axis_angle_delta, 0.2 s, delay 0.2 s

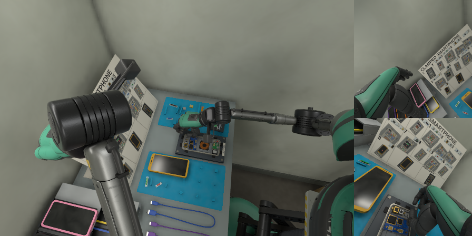R 489 -251 891, 8 6 -100, 100 0 8, 5, tips 18 33 107, 18 61 108, 6 44 74, -10 40 66, -22 39 60. L 603 40 1254, 0 0 -100, -100 0 0, 96, tips 15 12 123, 21 -106 124, 4 -106 125, -13 -107 122, -28 -104 102. Base. Camera 377 127 1617, 20 -51 -84, -94 -35 -1

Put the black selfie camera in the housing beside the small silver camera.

right position: -0.5 -4.1 0.0; rotation: 0.32 0.13 -0.94 28.3; gripper: 0.5; thumb: 0.0 0.1 0.1; index: 0.0 0.0 0.0; middle: 0.0 0.0 0.0; little: 0.0 0.0 0.0
left position: 0.0 0.0 0.0
base: 0.0 0.0 0.0
